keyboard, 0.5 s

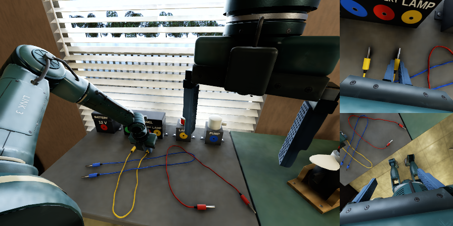R 84 121 155, 0 100 0, 87 0 -50, 110. L -103 476 520, 10 93 34, 96 0 -29, 12. Base. Camera 490, 0 47 88, 100 0 0

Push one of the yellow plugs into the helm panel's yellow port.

L> d13 r40 w22 q4 x12
